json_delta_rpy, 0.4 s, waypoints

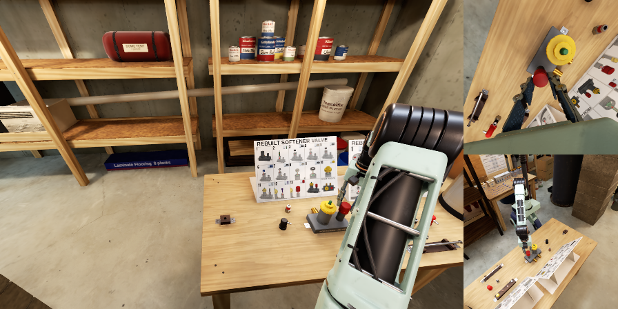R 473 -372 124, 0 0 -100, 66 75 0, 36. Base. Camera 8 128 697, 83 -7 -56, -8 -100 0

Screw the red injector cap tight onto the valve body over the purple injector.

{"arm": {"position": {"x": -1.8, "y": -1.9, "z": -1.1}, "rotation": {"roll": -0.2, "pitch": 0.0, "yaw": -49.6}, "grip": 0.00}, "base": {"forward": -0.2, "left": 0.1, "turn_left": 0.0}}
